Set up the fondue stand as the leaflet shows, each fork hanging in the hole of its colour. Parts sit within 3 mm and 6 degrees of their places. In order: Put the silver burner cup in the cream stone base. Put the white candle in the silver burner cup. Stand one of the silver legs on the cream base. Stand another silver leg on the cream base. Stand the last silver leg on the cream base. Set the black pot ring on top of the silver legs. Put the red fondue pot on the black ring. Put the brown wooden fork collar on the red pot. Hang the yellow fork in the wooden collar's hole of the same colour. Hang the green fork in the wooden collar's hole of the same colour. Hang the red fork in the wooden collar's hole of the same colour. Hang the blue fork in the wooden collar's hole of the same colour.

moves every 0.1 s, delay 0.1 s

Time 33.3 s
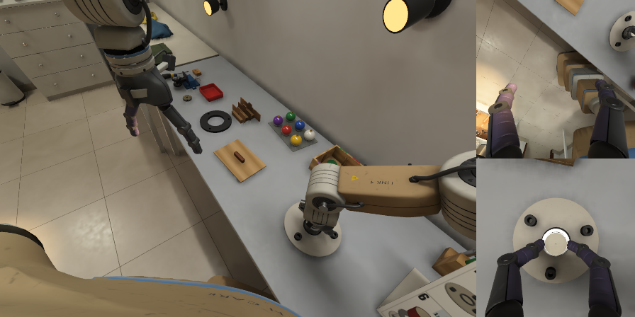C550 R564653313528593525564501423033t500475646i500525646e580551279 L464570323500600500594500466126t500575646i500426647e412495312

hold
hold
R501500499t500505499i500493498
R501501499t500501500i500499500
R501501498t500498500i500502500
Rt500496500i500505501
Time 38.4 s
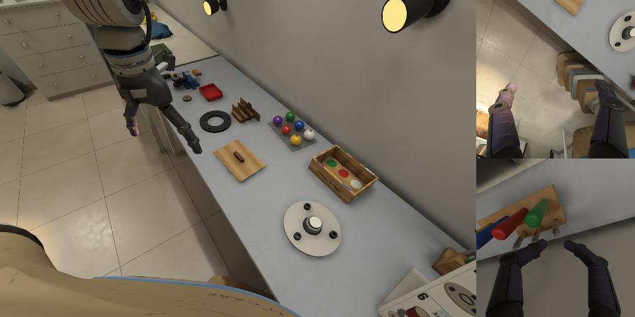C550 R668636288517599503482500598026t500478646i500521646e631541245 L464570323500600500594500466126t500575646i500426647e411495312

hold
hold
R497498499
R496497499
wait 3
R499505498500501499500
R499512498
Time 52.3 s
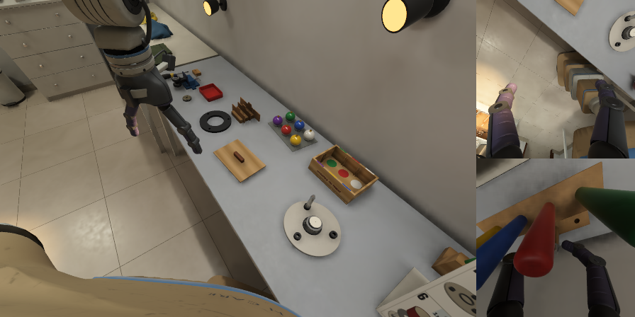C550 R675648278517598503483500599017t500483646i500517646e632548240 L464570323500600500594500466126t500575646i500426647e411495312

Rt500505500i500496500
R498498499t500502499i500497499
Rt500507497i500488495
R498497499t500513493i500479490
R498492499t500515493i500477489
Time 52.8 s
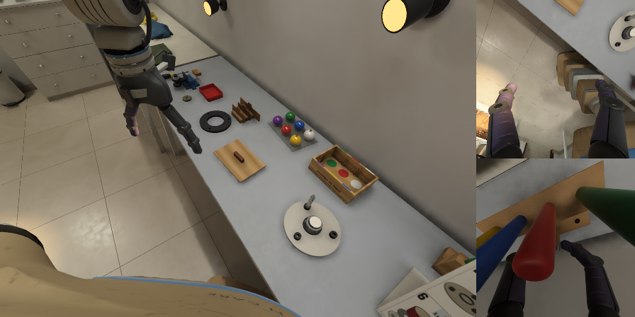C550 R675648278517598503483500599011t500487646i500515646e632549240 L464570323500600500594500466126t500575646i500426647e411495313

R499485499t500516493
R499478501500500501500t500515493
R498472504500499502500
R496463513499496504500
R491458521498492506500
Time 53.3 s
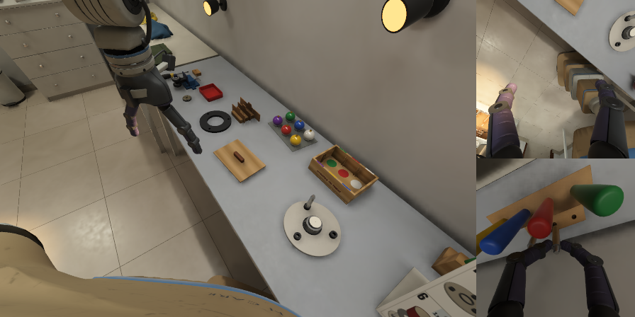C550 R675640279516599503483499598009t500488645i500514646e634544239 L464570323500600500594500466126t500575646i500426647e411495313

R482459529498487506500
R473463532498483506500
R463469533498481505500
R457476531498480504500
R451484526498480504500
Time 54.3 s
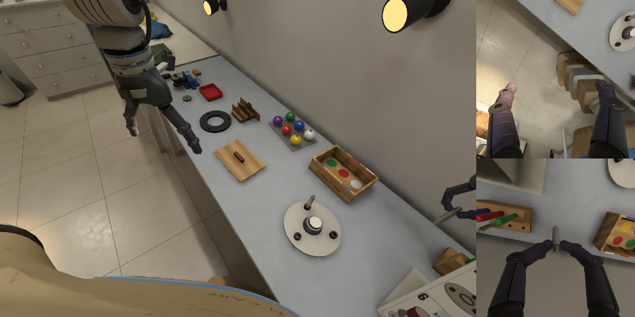C550 R639618306501600501430500572009t500488645i500514646e623529256 L464570323500600500594500466126t500575646i500426647e411495312

R443504500501486500500
R442506498501486500500
R443506496502487500500
R443507494502487500500
R443507492503487499500
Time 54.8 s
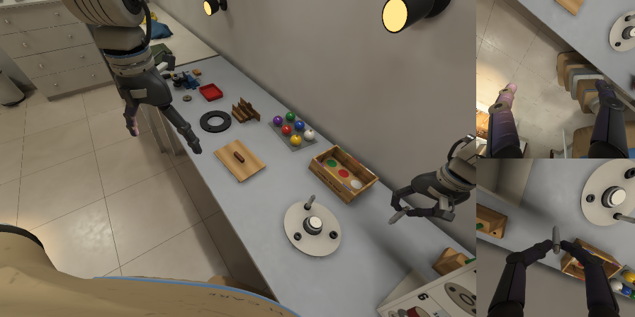C550 R609621307502600502414500552009t500488645i500514646e621528258 L464570323500600500594500466126t500575646i500426647e412495312

R443508492503488499500e484504516
R443508492504488499500e479503519
R444508493504487499500
R444507495504486500500
R444509496504486500500
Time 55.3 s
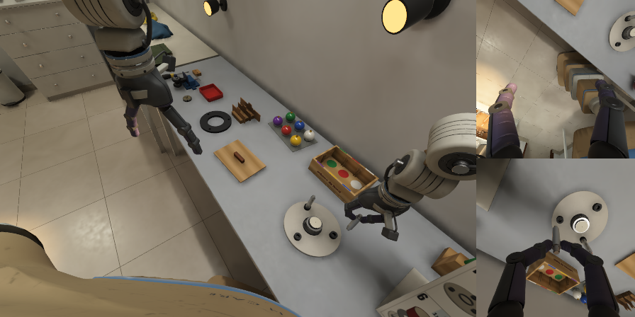C550 R580626304503600509405500531009t500488645i500514646e613531266 L464570323500600500594500466126t500575646i500426647e412496313

R446512499505485499500
R449516501505484499500
R461520501504486500500
R475520500502490501500
R489516499
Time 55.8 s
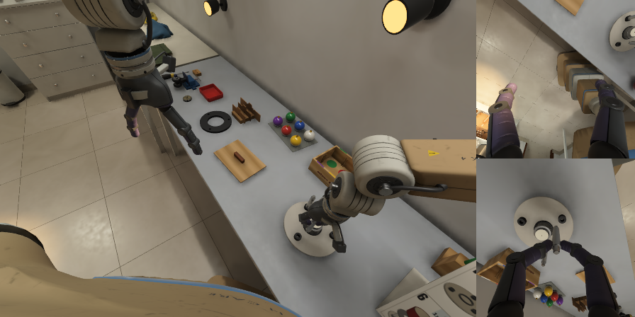C550 R553634304501599517400500505009t500488645i500514646e596538276 L464570323500600500594500466126t500575646i500426647e412496312

R497510499e494505502
R500505499
R500502499
R500500499
hold
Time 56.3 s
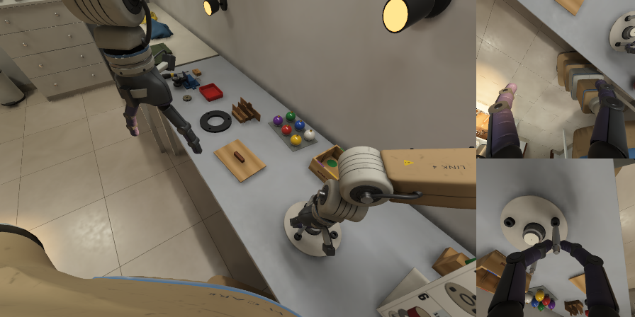C550 R550639304500598517400499501009t500488645i500514646e593541277 L464570323500600500594500466126t500575646i500426647e412495312

R501499498
hold
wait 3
R501499499
R503499499
hold
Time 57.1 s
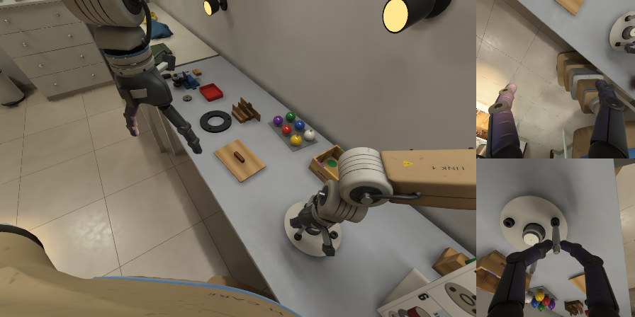C550 R550640304500598517400499501009t500488645i500514646e593541277 L464570323500600500594500466126t500575646i500426647e412495312

hold
hold
R501499498
R501502497
R501504497500500501500
R501504497
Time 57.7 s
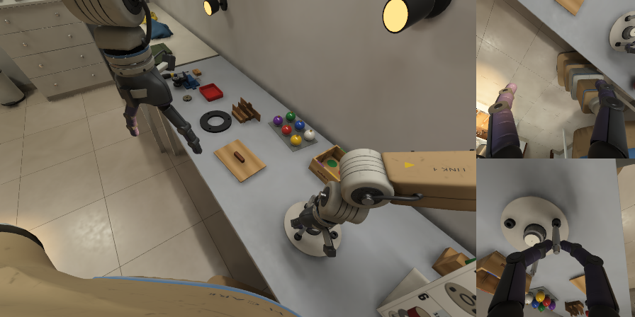C550 R551641304499598517400499501009t500488645i500514646e594542277 L464570323500600500594500466126t500575646i500426647e412495312

R501504498
R501505498
R500505498
R500504498
R501504499
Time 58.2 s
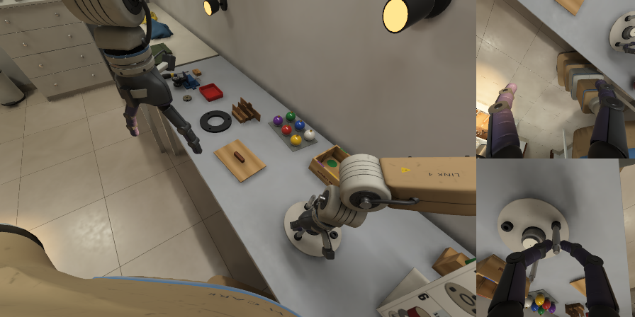C550 R551644304499598517400499501009t500488645i500514646e594544276 L464570323500600500594500466126t500575646i500426647e412495312

R501503499
hold
hold
hold
R501501499t500507497i500488496
R501502499t500500501i500499500
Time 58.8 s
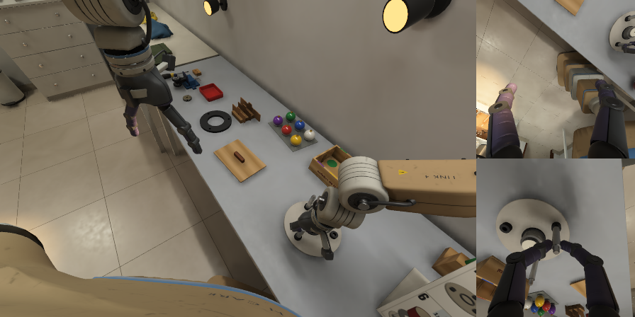C550 R551645304499598517400499501009t500488645i500514646e594546276 L464570323500600500594500466126t500575646i500426647e412495312

Rt500498500i500502500
Rt500496500i500504500
Rt500492499i500507500
Rt500492500i500508500
R500499498i500505500
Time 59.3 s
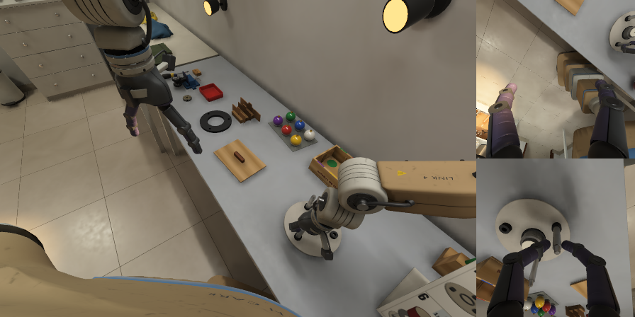C550 R551646304499598517400499501021t500482646i500519646e594546276 L464570323500600500594500466126t500575646i500426647e412495312

R500498498i500501500
R500492498
R501484499
R501471499
R503459499500502500500
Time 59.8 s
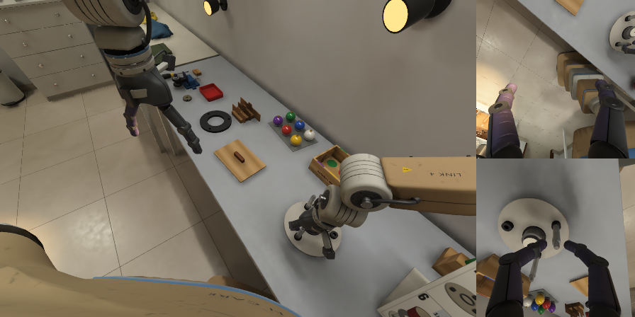C550 R551642303499598517400499501027t500478646i500521646e594544276 L464570323500600500594500466126t500575646i500426647e412495312

R511448502500505501500
R521444504499508500500e517459492
R535451508499510500500
R547459512498512500500
R556473514498512500500
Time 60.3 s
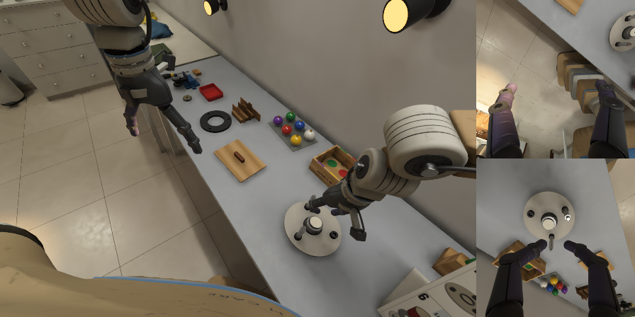C550 R562617306500599517401498513027t500478646i500521646e602527273 L464570323500600500594500466126t500575646i500426647e412495312

R560484515499511500500
R563493516499510500500
R563497515500510500500
R563499512500511499500e515501487
R563499508500512499500e511501490
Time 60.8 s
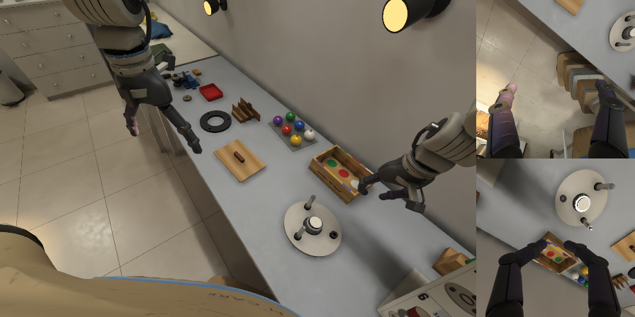C550 R593612315502599515405497532027t500478646i500521646e616523262 L464570323500600500594500466126t500575646i500426647e412495312

R563499503500512499500e511501489
R565499497500513499500e512503488
R563499489500513499500e513503486
R561499483500513499500e514503484
R558499475500513499500e515503481
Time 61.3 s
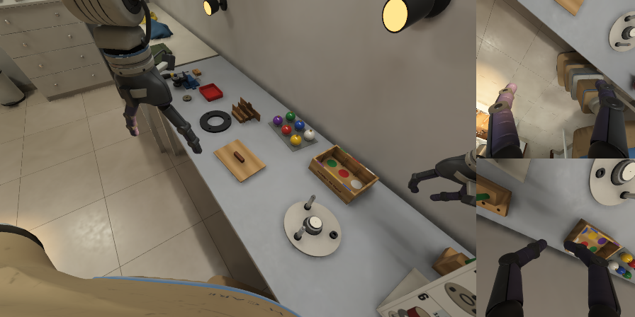C550 R623612315506599513414498550027t500478646i500521646e623524255 L464570323500600500594500466126t500575646i500426647e412495312

R557499469500513499500e516503478
R552499463500512499500
R549499460501511498500
R547500455500511498500
R544500454500510499500
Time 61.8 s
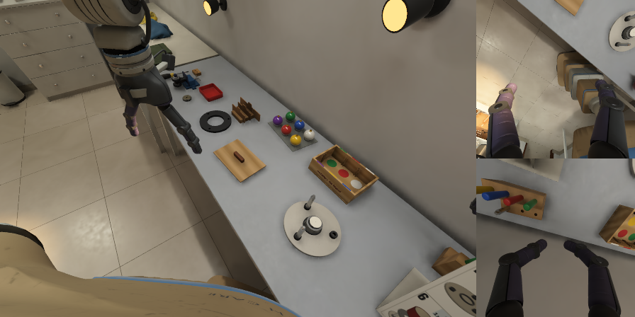C550 R655612296510599512428499569027t500478646i500521646e633525240 L464570323500600500594500466126t500575646i500426647e411495312

R544504454500510499500
R544511454500510499500
R539522458500510499500
R534532463500510499500
R523540474500510499500
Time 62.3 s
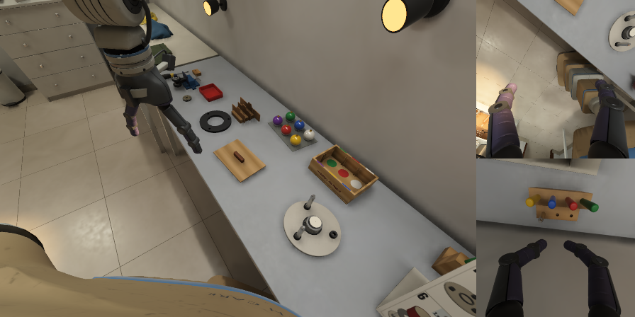C550 R677619274512599510442499581027t500478646i500521646e638530226 L464570323500600500594500466126t500575646i500426647e411495313

R512540486501508498500
R503530494
R499517498
R498507500
R498503500500501500500
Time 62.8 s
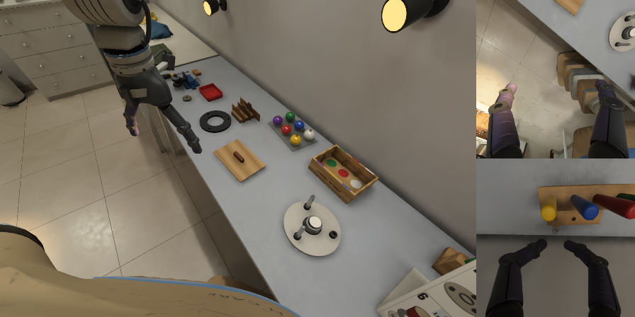C550 R682635268514599509449500586027t500478646i500521646e638539226 L464570323500600500594500466126t500575646i500426647e411495313

R498501499
R498500499
hold
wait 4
R497497500
R496497500
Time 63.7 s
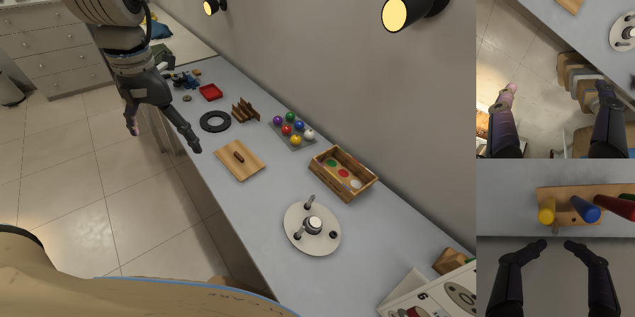C550 R682637268514599509450500587027t500478646i500521646e638540227 L464570323500600500594500466126t500575646i500426647e411495313

hold
hold
hold
R499504498
R499511496500499499500
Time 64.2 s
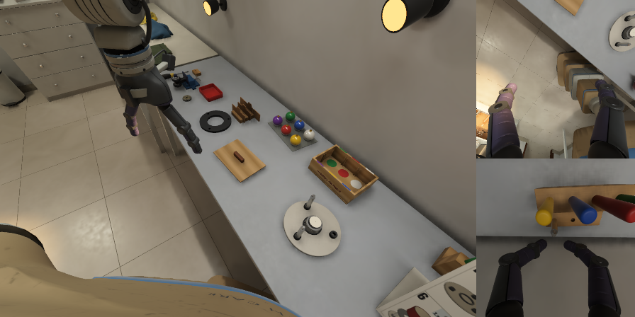C550 R682636269514599509450500587027t500478646i500521646e638540227 L464570323500600500594500466126t500575646i500426647e411495313

R499518497
R499522498t500505500i500496500
R498519499
R498512499
R498505499t500505500i500496500
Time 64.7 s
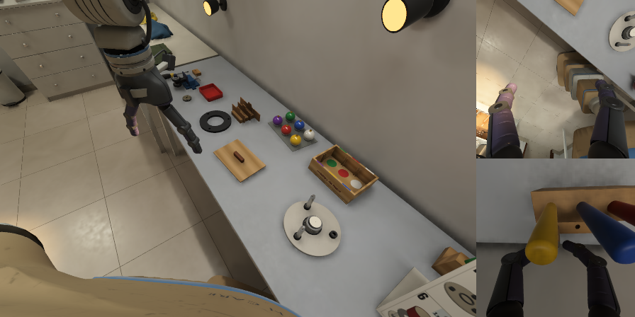C550 R682646268515599509449500586020t500482646i500518646e637546230 L464570323500600500594500466126t500575646i500426647e411495313

Rt500504500i500496500
R499499499t500504500i500496500
Rt500505500i500496500
Rt500502499i500497499
Rt500508496i500488495
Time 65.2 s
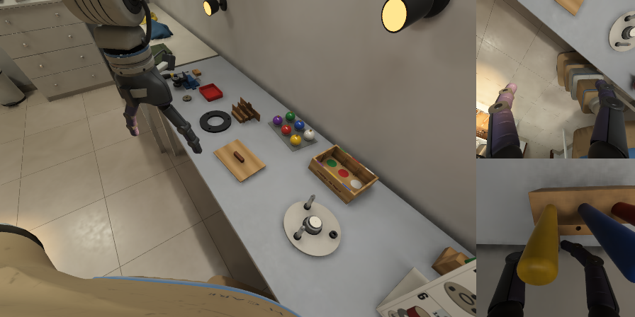C550 R682648268515598509449500586012t500487646i500515647e636548230 L464570323500600500594500466126t500575646i500426647e411495313

R498497499t500513493i500479490
R498492499t500515493i500477489
R499483499
R499470499500499500500
R498458499500498500500
